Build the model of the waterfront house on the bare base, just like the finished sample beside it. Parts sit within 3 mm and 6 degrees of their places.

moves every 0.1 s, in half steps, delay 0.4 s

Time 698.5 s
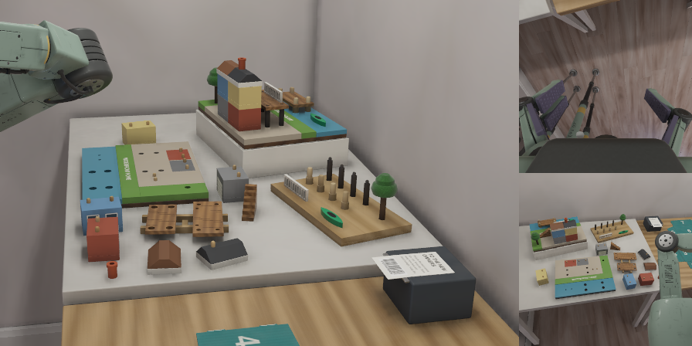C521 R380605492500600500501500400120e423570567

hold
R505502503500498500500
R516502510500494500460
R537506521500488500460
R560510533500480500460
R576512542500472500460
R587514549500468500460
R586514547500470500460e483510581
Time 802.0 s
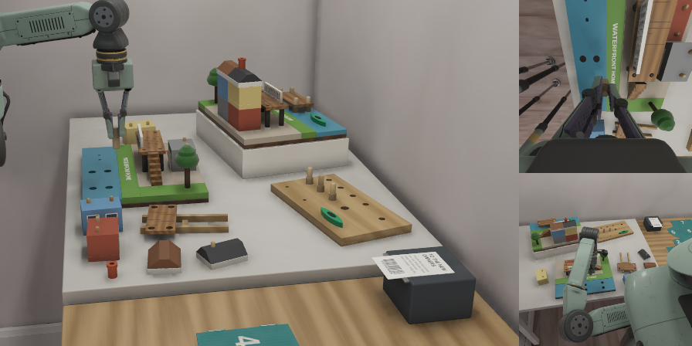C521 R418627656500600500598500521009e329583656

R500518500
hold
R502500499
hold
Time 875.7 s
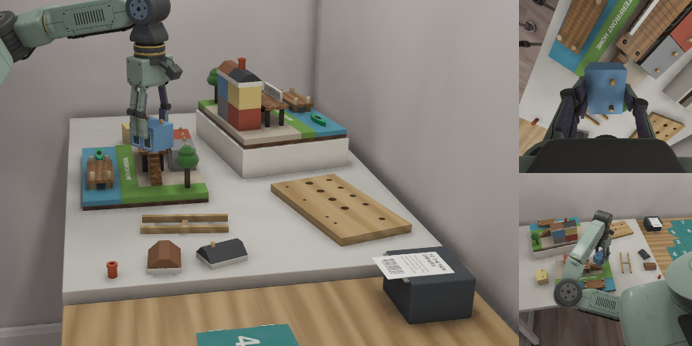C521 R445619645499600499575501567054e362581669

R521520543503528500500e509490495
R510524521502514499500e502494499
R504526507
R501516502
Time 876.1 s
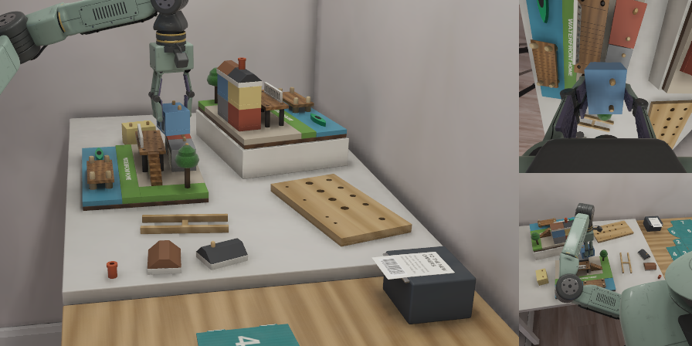C521 R453617664500600499595501530054e367581669

hold
hold
hold
hold
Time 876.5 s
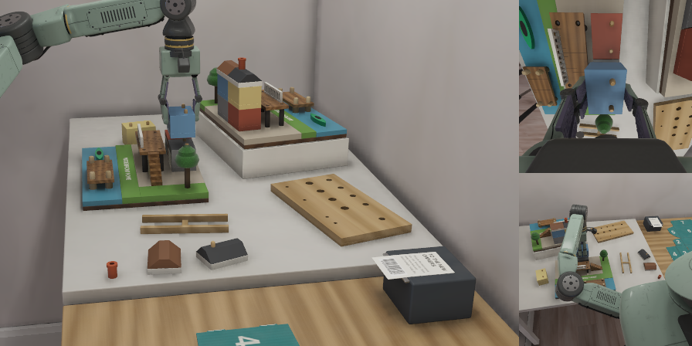C521 R455622669500600500598500521054e367581669

R500502500
R500508500
R500510500
R500512500
R500510500
R500510500
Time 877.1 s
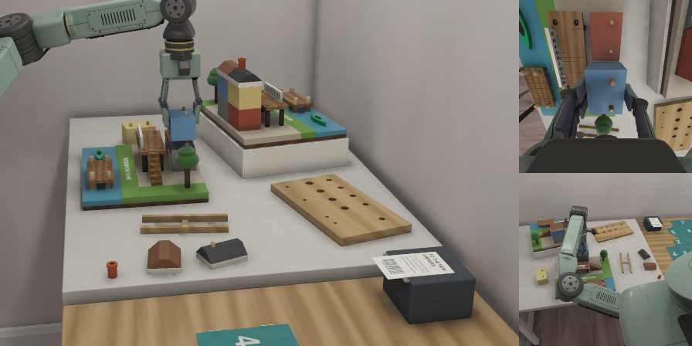C521 R455623668500600500598500521054e367582669

R500510500
R500510500
R500510500
R500510500
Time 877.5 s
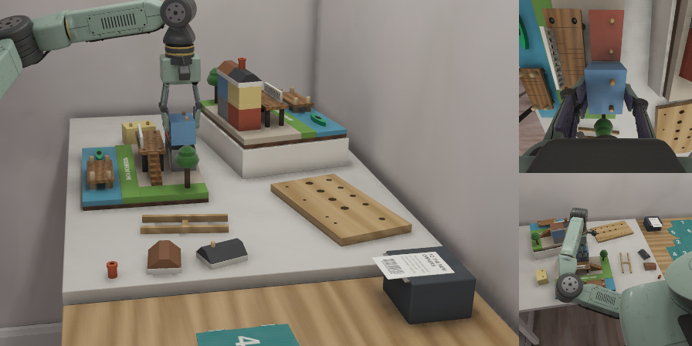C521 R455626668500600500598500521054e367583669

hold
hold
R500500500
hold
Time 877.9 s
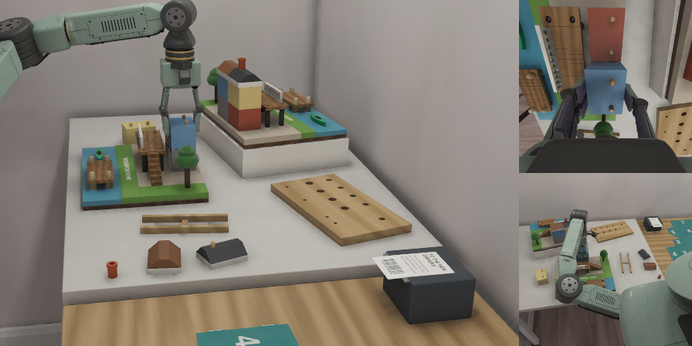C521 R455628668500600500598500521054e367584670

hold
hold
R500500500500500500512
hold
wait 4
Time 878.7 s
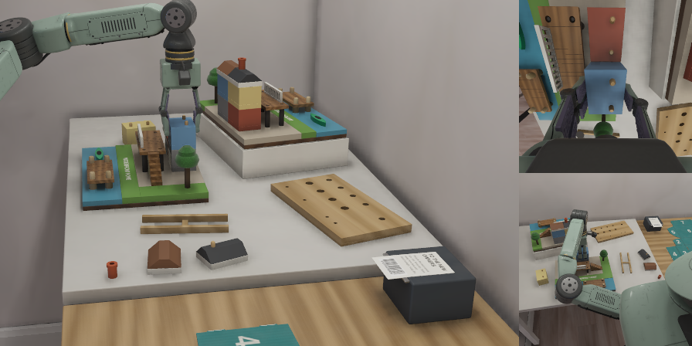C521 R455628668500600500598500521056e367584670

R500496500
R500488500
R500474500
R498458504500496500500
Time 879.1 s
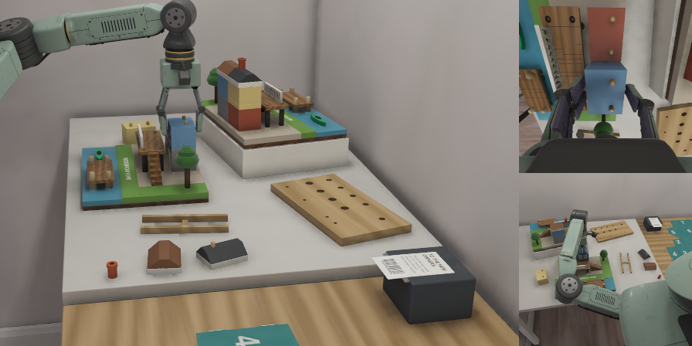C521 R455628668500600500598500521066e367584670

R493452514500486500506
R482462531500472500500
R471480549500458500500
R463500564500444500500
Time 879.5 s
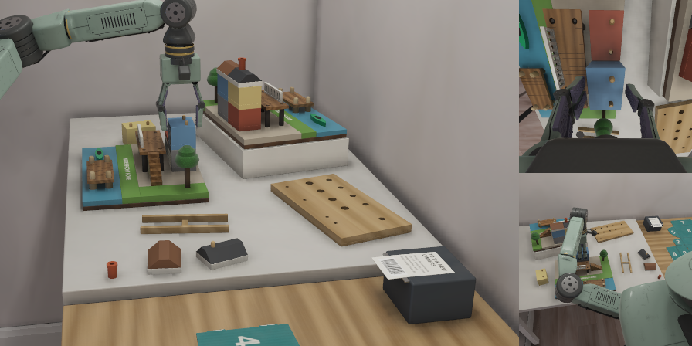C521 R455623669500600500598500522066e367581669

R460512569500436500500
R458516574501432502500
R458518574501434502500
R458520576500434500500
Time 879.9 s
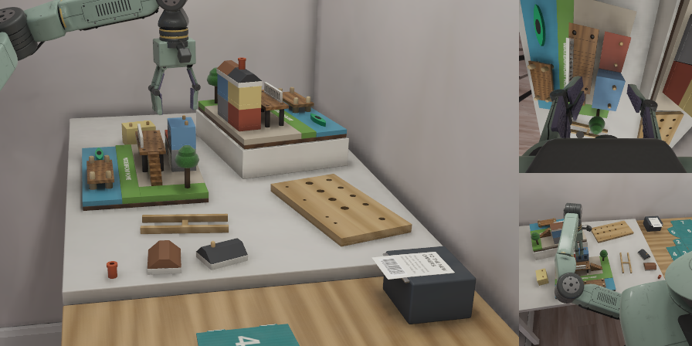C521 R450618678500600500587500549072e362578668

R458520574502434499500
R458520571500434500500
R458518574500434500500
R458520576500434500500
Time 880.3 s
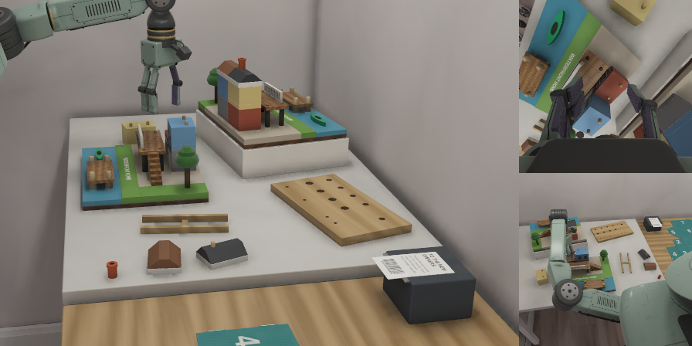C521 R441622694500600500553500585072e356579669

R459520572503436500500
R460524569501436502500
R463528564501442502500
R472534550502456499500
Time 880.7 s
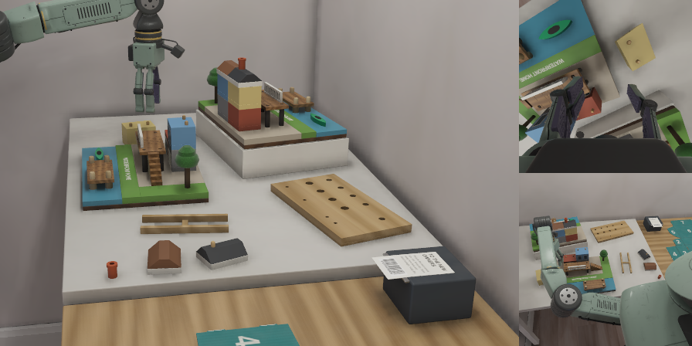C521 R432626709500600499507501600072e352580669

R484534530502474499500
R492530512500488500500
R500524503
R502512499
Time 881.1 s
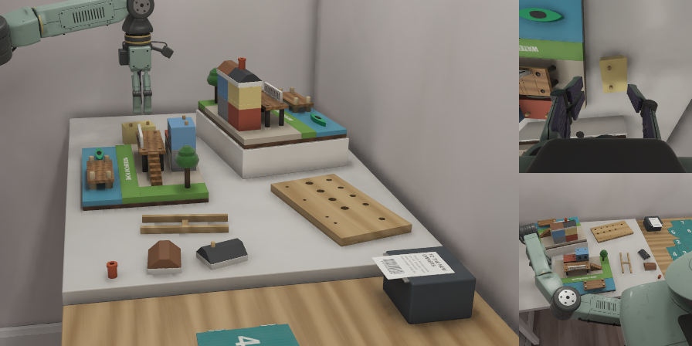C521 R424632722500600500467500594072e351583670

hold
hold
R500500500
hold
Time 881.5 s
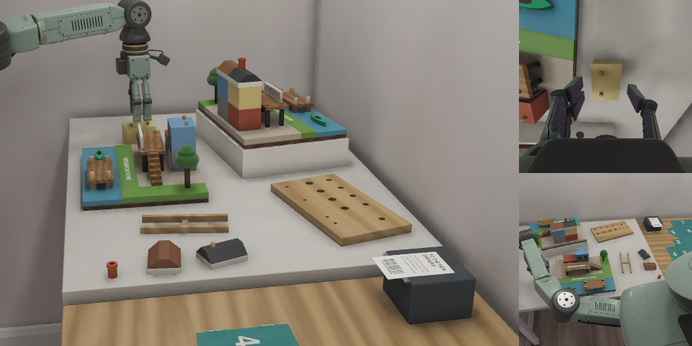C521 R423637724500600499462501592072e350585670

hold
R500508503
R500520503
R501536502
R501544502
R500538500500502500500
R500524500
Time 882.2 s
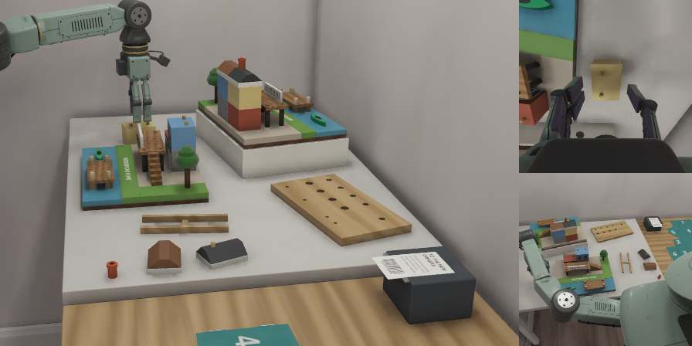C521 R423638724500600500462500592072e350586671

R500512500
R500504500500500500475
hold
hold
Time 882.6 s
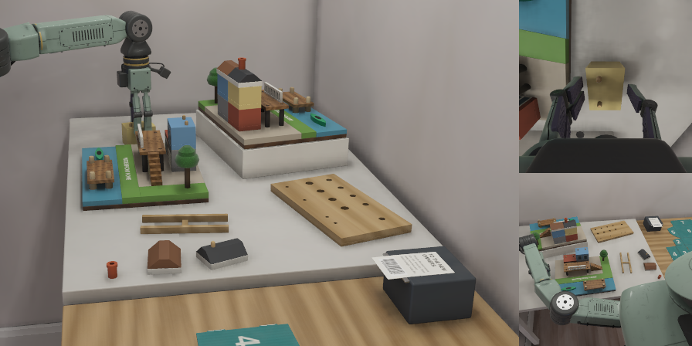C521 R423646724500600500463500593072e350589671

hold
hold
hold
hold
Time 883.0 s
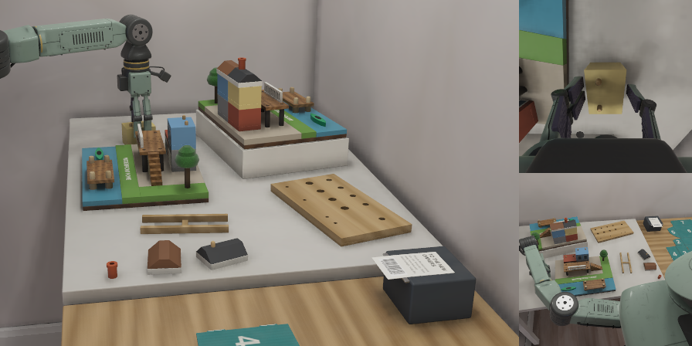C521 R423647724500600500463500593064e350590671

hold
R500498500500500500490
R500488500
R502474499500496500500
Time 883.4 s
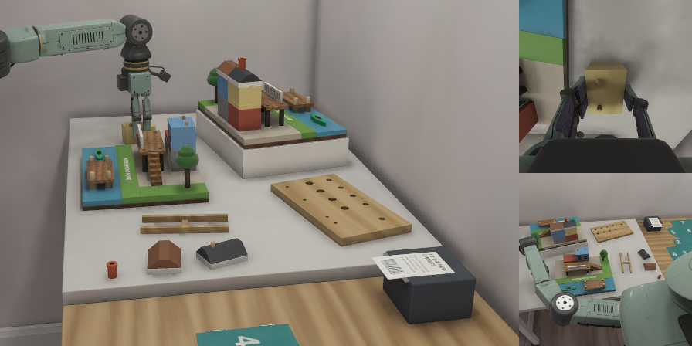C521 R423647724500600500463500593054e350590671

R509450487502484499500
R520434472500470500500
R534430454500452500500
R544440444500440500500
R545452439500436500500
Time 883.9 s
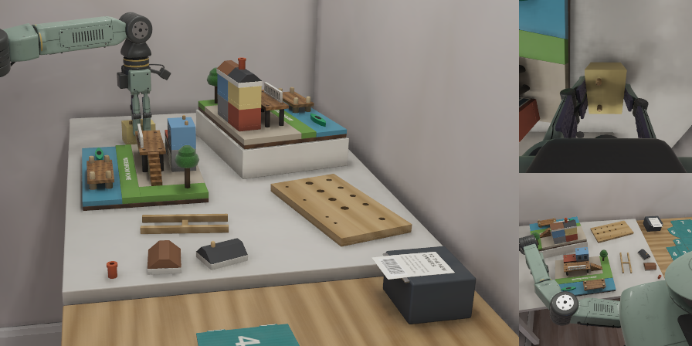C521 R423643724500600500461500592054e350587671

R545456439500432500500
R544460441500432500500
R545460439498434501500
R547460441497434500500e530486492
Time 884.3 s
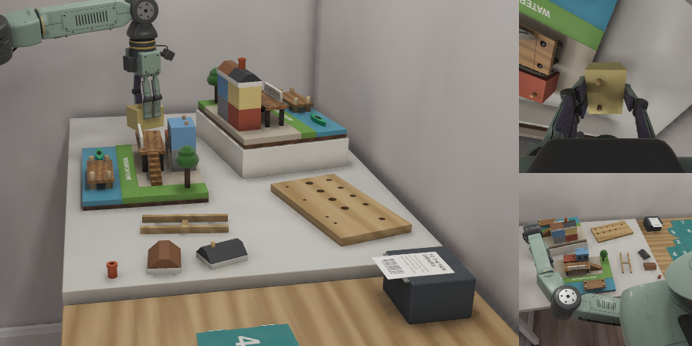C521 R431630714500600500430500572054e353578668

R547462441499434498500e529490494
R542474445500438500500e526484491
R536484450500444500500e524492495
R527506464500458500500e514514504
